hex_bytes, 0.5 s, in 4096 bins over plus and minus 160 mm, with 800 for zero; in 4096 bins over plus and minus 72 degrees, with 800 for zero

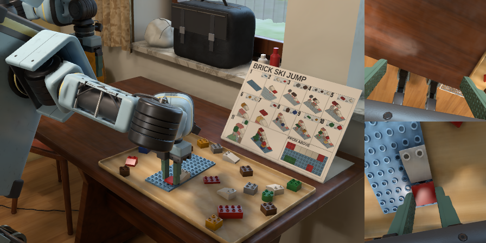R -21 674 1157, 0 100 0, 76 0 -65, 31. L -321 466 1524, 0 100 0, 80 0 -60, 110. Base. Camera 711, 1 39 92, 100 -2 0

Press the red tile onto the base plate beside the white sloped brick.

8117F9881800800800FFF800800800800800800000800800800
